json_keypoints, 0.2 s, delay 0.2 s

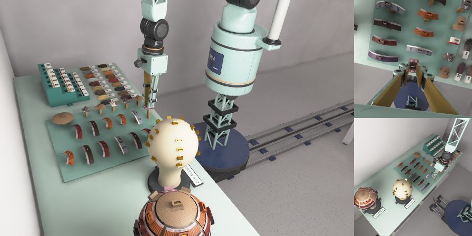R 582 119 105, 5 2 -100, 9 -100 -1, 22. Camera 1040 1067 788, -44 -68 -59, -87 49 8
{"arm": {"points": [575.8, 116.7, 225.3, 580.4, 139.7, 105.8, 584.3, 98.4, 105.2]}}

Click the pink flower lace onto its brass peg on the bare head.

{"arm": {"points": [575.1, 154.7, 262.3, 594.0, 180.4, 146.1, 600.7, 161.6, 144.8]}}
